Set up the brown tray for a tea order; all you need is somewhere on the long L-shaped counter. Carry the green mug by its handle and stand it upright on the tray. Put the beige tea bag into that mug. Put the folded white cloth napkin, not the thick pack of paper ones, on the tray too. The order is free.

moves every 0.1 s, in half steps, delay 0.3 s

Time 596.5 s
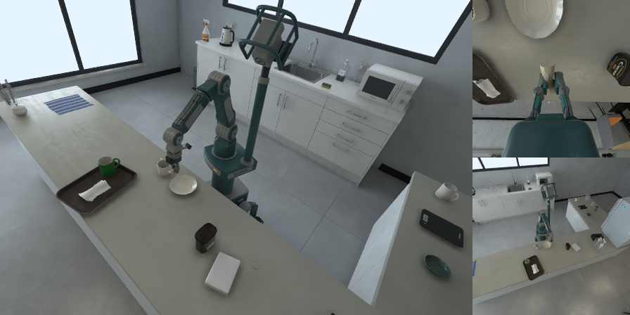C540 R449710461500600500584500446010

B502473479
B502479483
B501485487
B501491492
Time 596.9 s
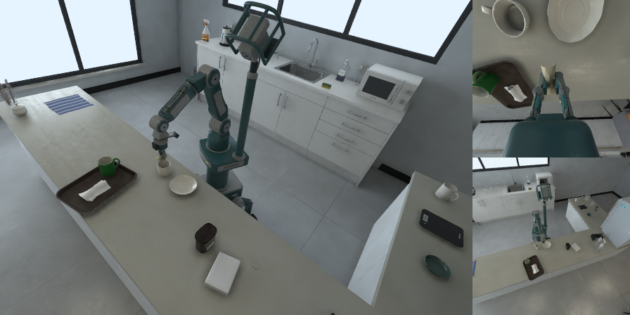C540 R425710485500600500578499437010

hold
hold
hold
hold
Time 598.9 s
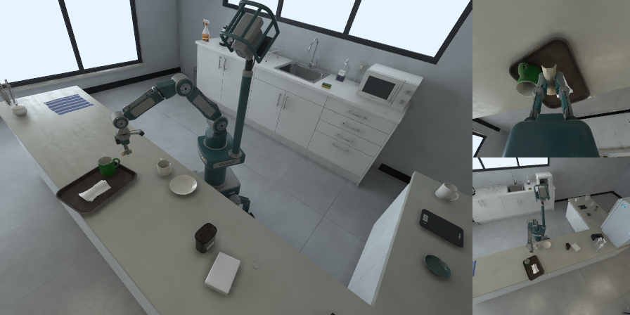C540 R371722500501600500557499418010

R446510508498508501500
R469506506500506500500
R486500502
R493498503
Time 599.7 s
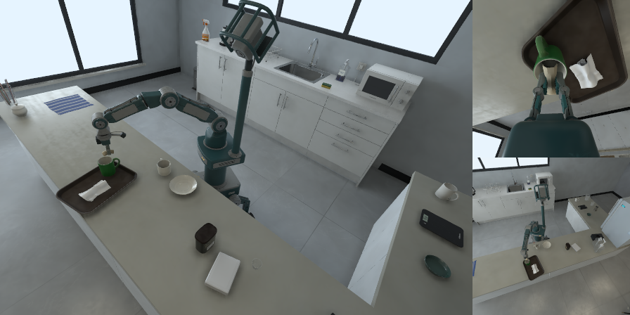C540 R347728504500600500546500411010

R488512497
R472526491
R468536493
R473538495
R485538496
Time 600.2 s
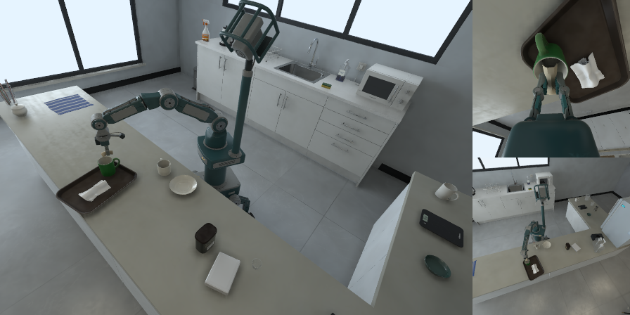C540 R344731503500600500546500411010

R496530500498500501520
R501514502
R502502504500500500528
R501492502
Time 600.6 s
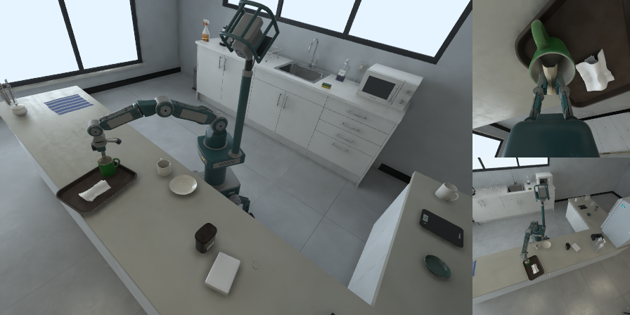C540 R340739502501600500546500411010

R501488502501500502514
R501488502
hold
R501494502
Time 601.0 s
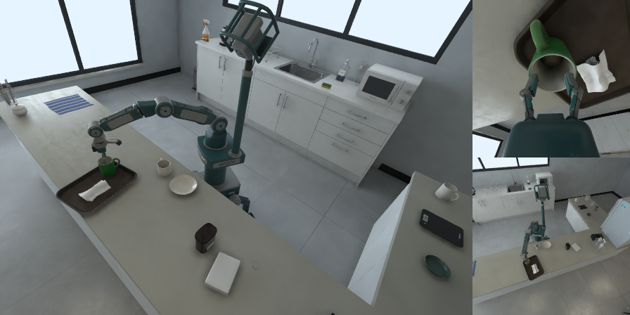C540 R339740502501600500546500411042

hold
hold
hold
hold
R506476504
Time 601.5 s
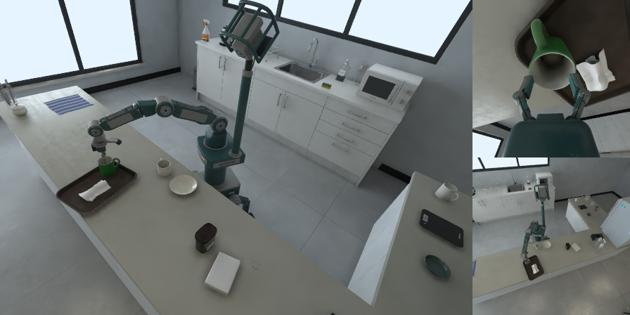C540 R339739502500600500546500411055

R510454506
R516436510
R528434517499500498504
R549436528
R566444535500500500506
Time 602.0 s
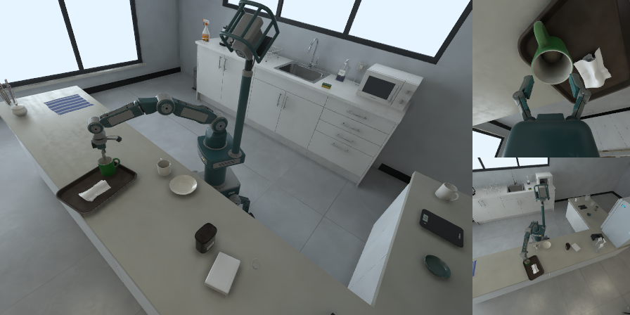C540 R340734502500600500546500411055

R574450538
R575454540500500500503
R575452541
R575452541499500498503
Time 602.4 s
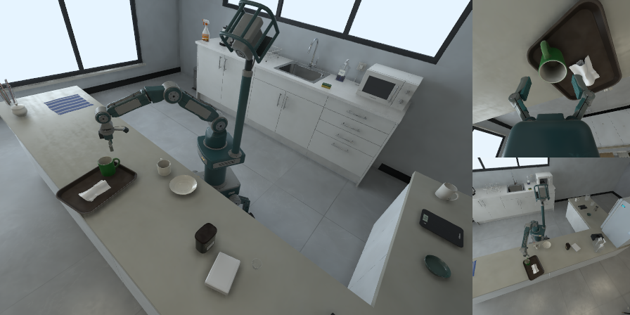C540 R352720508500600500546500411063

R569458538
R560462533502500499500
R545470525
R530480517
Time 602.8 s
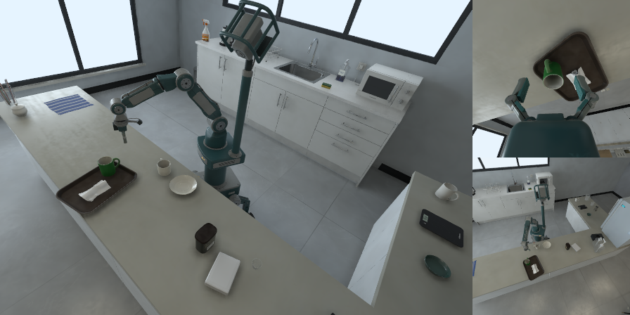C540 R369710516500600499546499411069

R515490508
hold
hold
hold
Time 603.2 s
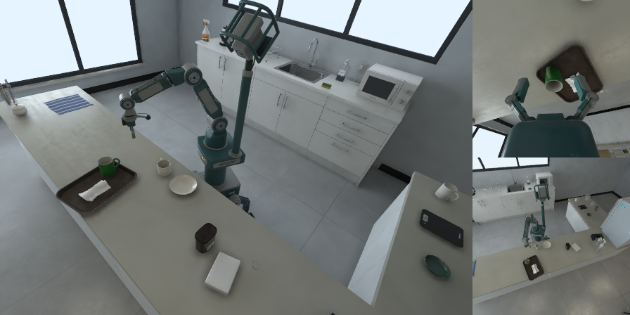C540 R377705521499600500546500411069

hold
hold
hold
hold
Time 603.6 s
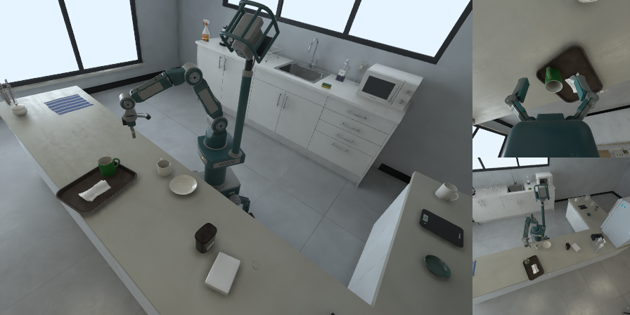C540 R377705521500600500546500411069

hold
hold
hold
hold
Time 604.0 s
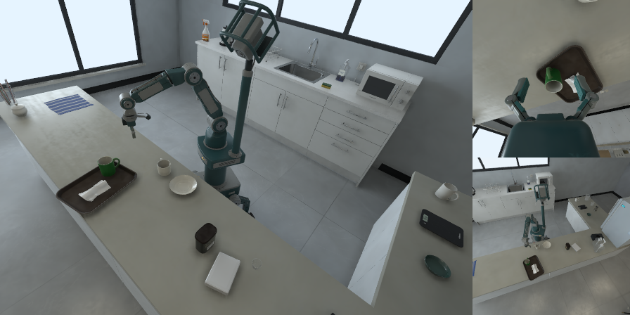C540 R377705521500600500546500411069

done
